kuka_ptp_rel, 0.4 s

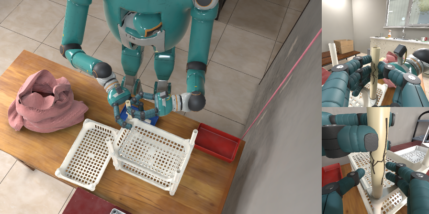R joints 36 21 -31 117 19 -44 100, 521 44 226, 71 67 -23, 69 -72 4, 40, tips 0 -29 145, 12 28 147, -12 28 147. L joints 37 6 11 105 -96 78 -143, 498 28 298, 24 -97 0, -97 -24 0, 9, tips 0 12 144, 12 -14 147, -12 -13 146. Torso joints 455. Base. Camera 975 179 1222, -47 -4 -88, -15 99 3

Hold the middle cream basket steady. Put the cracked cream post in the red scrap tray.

R: PTP_REL {A1 -0.07, A2 0.01, A3 0.01, A4 0.10, A5 -0.05, A6 -0.02, A7 0.00}
R: GRIP(40.0)
L: PTP_REL {A1 0.85, A2 0.42, A3 0.01, A4 0.81, A5 -0.14, A6 -0.05, A7 1.73}
L: GRIP(0.0)
